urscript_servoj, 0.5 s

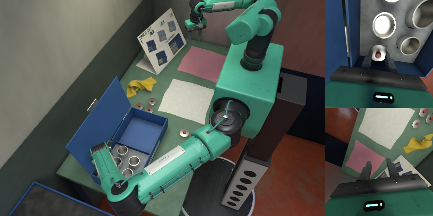R joints 87 89 -78 131 -84 96 -87, 382 -414 1220, -1 1 -100, 76 64 0, 44. L joints 81 59 -115 96 -99 59 -49, 543 394 935, 0 0 -100, -100 0 0, 36. Torso joints 824. Base. Camera 84 794 2135, 24 -57 -78, -93 -37 -1
servoj([1.5154, 1.5526, -1.3659, 2.2948, -1.4647, 1.6831, -1.5230]) # right
rq_move(153) # right
servoj([1.4173, 1.0243, -2.0062, 1.6711, -1.7294, 1.0213, -0.8563]) # left
rq_move(171) # left
set_torso([0.824])
set_base([0.000, 0.000, 0.0000])

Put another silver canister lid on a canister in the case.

servoj([1.5120, 1.0552, -2.0132, 1.8093, -1.7294, 1.1026, -0.7679]) # left
rq_move(163) # left
set_base([0.000, 0.000, -0.0002])
